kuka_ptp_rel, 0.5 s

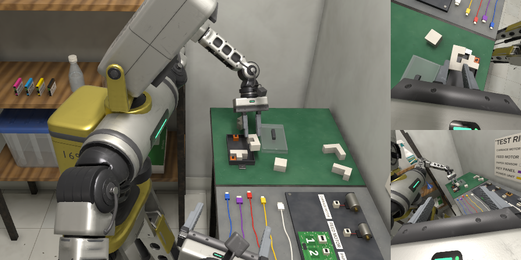R joints 16 49 23 118 -46 89 -31, 319 -226 342, 4 98 -17, 99 -6 -12, 110. L joints 46 108 -82 108 -42 49 -97, 281 418 55, 23 -54 -81, -92 -38 0, 31. Torso joints 436. Base. Camera 375 -684 880, -21 77 -60, 96 26 1

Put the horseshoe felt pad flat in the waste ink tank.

L: PTP_REL {A1 -0.72, A2 -2.07, A3 -1.49, A4 -0.78, A5 -0.29, A6 0.19, A7 -4.04}
L: GRIP(26.2)
